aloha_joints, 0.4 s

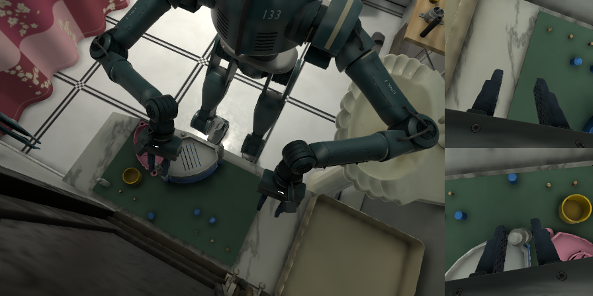R joints 65 25 -68 103 -138 89 58, 539 -61 143, 52 8 -85, 15 -99 0, 31. L joints 72 62 -73 117 -122 80 60, 498 272 155, 47 4 -88, 9 -100 0, 40. Torso joints 370. Base. Camera 655 178 899, -33 -13 -94, -45 89 3
[1.249, 1.077, -1.277, 2.042, -2.123, 1.394, 1.055, 0.37, 1.132, 0.443, -1.179, 1.793, -2.407, 1.545, 1.012, 0.28, 0.370, 0.000, 0.000, 0.000]

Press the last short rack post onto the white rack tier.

[1.248, 1.077, -1.278, 2.042, -2.124, 1.393, 1.055, 0.37, 1.185, 0.401, -1.155, 1.663, -2.358, 1.522, 0.927, 0.37, 0.370, 0.000, 0.000, 0.000]
